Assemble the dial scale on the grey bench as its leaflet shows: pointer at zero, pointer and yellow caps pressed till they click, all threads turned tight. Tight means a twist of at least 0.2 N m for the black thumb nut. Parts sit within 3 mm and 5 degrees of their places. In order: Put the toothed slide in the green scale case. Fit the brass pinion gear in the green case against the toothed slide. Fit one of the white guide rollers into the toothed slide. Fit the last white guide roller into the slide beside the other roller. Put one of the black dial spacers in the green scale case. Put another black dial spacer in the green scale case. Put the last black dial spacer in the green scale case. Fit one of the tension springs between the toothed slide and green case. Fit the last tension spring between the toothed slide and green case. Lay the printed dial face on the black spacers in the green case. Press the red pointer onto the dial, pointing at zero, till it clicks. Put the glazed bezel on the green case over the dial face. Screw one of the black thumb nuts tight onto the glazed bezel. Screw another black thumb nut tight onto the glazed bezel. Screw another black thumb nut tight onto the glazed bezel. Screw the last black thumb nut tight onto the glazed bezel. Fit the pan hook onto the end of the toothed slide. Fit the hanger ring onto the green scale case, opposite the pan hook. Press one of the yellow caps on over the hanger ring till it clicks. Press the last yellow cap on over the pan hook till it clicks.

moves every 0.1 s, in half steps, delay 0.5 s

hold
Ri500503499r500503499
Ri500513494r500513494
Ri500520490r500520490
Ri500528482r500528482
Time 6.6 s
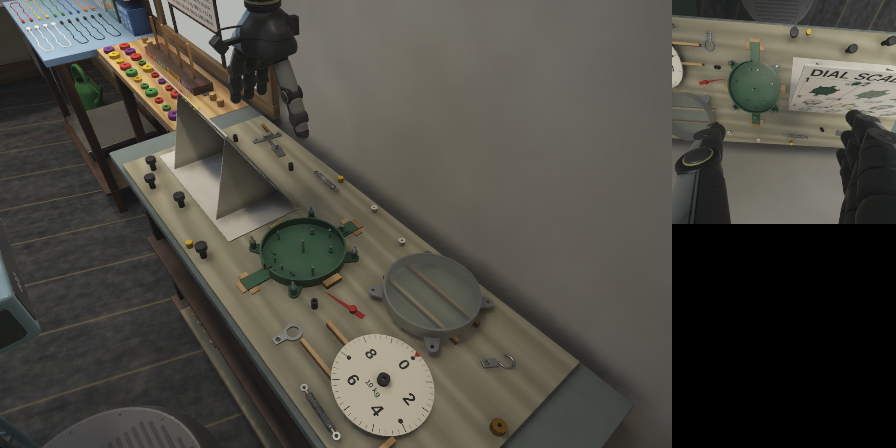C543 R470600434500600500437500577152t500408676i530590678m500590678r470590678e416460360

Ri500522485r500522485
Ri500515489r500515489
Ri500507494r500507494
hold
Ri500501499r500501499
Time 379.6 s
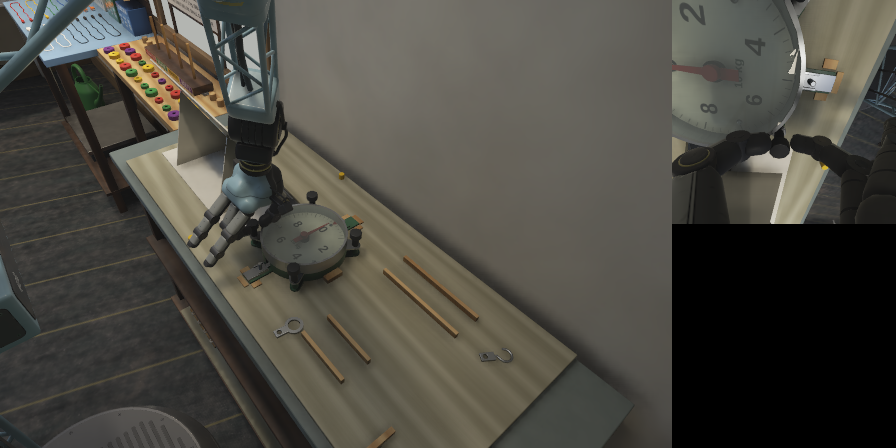C543 R456663415485599505428493431020t500472656i530625657m500516660r470625657e468497348

Rt500512497i500493506m500484489r500494505
Rt500518494m500476483r500493506
Rt500517494i500492506r500493506
R497508497499500502500t500518493i500492506m500474482r500492506
Ri500492506r500492506
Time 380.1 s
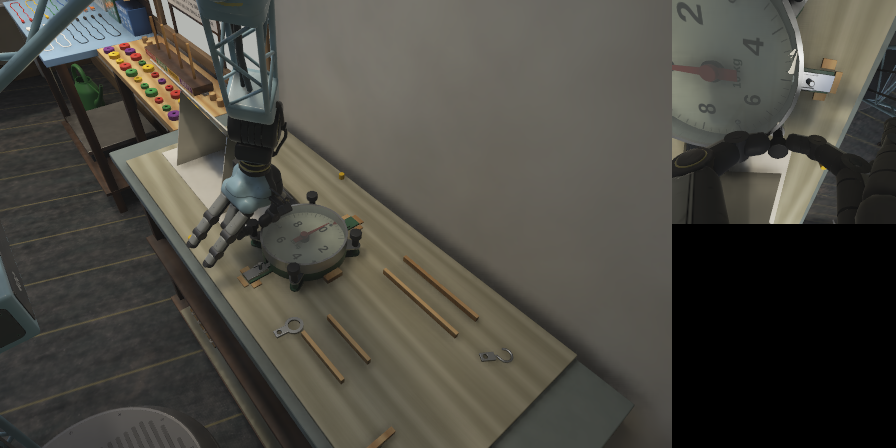C543 R456663414485599505428493431018t500471656i530625657m500512661r470624657e468497348

R495510496i500492505r500492506
Rt500517493i500492505r500492505
Ri500492505
Ri500492505r500497502
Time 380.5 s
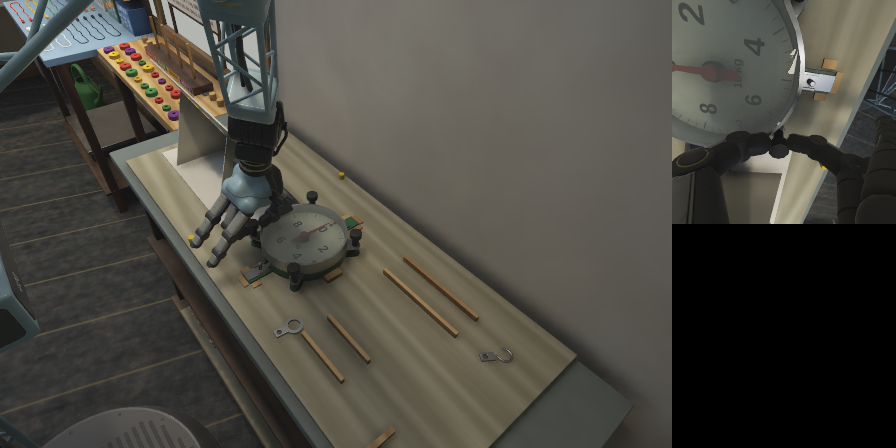C543 R456663415485599505428493431017t500473656i530615664m500513661r470616664e468497348

Ri500492504r500496502
hold
R495512496r500497501
Ri500496502r500497501
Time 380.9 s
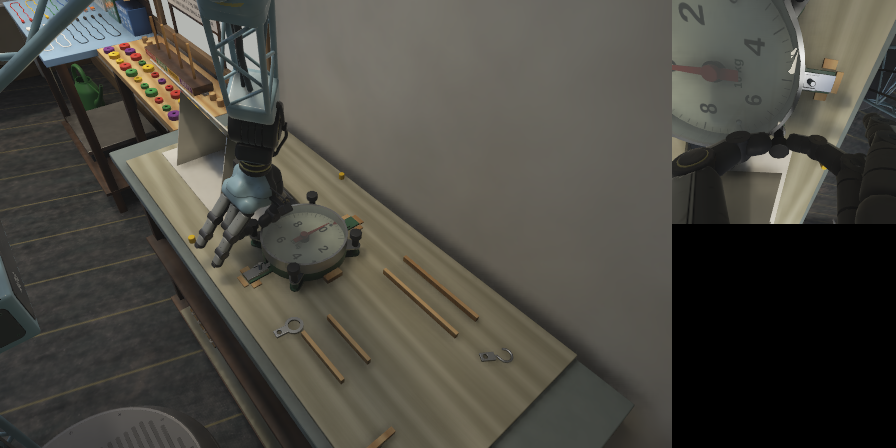C543 R456663415485599505428493431017t500473656i530607670m500513661r470607671e468497348

Rr500496502
Rr500495502
Rr500495502
hold
hold
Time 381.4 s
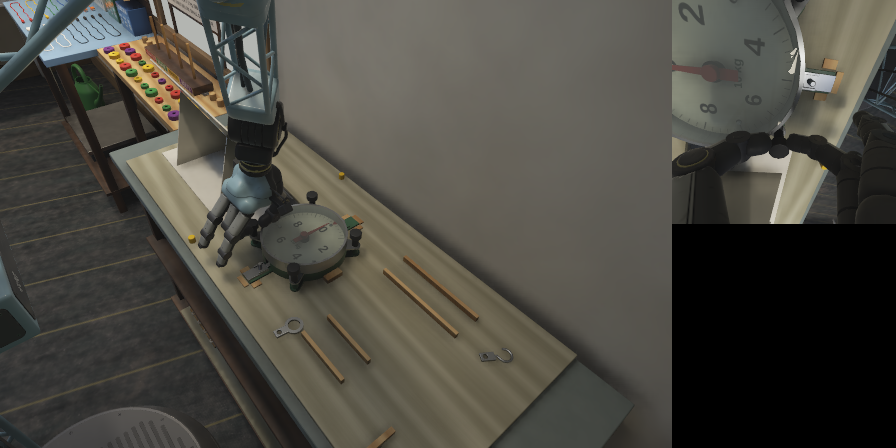C543 R456663415485599505428493431017t500473656i530598675m500513661r470602673e468497348

R495512496497524501500e489494521
R495512496497550501500e477482534
R494512498499564502500e472478541
R496510500499568502500e468478545
R495508502499568502500t500515495m500477484r500499501e463478552
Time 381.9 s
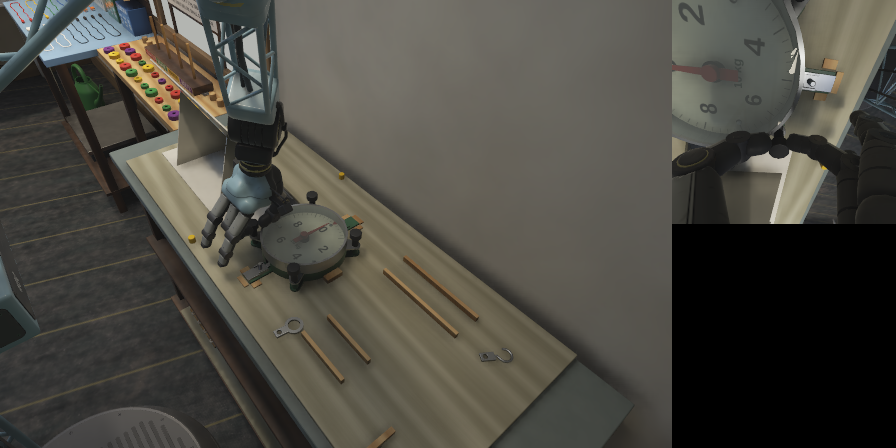C543 R456663415485599505428493431017t500473656i530595677m500513661r470596676e468497348

R493506506499566502500e461478553
R494502508499566502500t500510498m500481487
R498502510499566502500
R500502511500566500500t500510498m500480488
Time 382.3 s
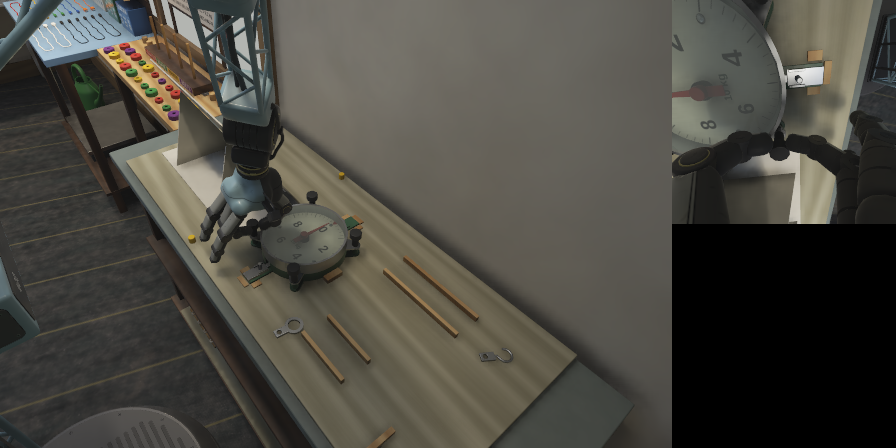C543 R456663414488599510409493460007t500478654i530595677m500509659r470595676e461492355

R502502512500562500500t500510497m500481487
R503502514500540500500t500511497
R505504513500516500500t500511496
Rm500482487
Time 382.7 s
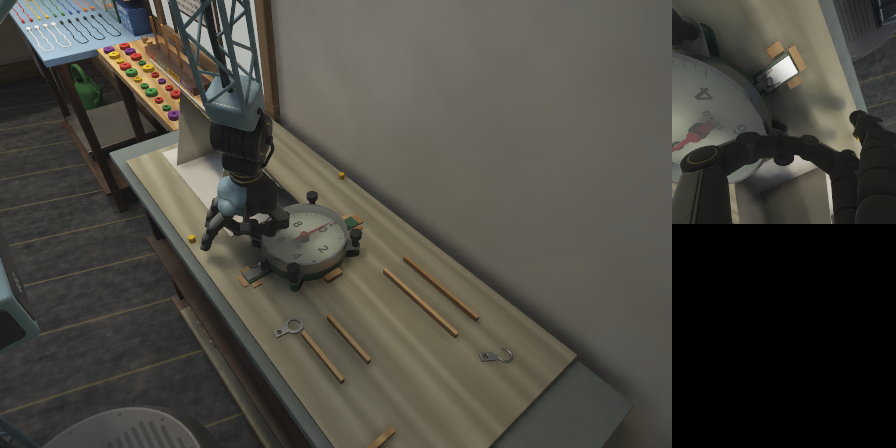C543 R455664413493599514401492507000t500485652i530595677m500502657r470595677e453487365

hold
R501502503
Rm500482487
Rt500510495
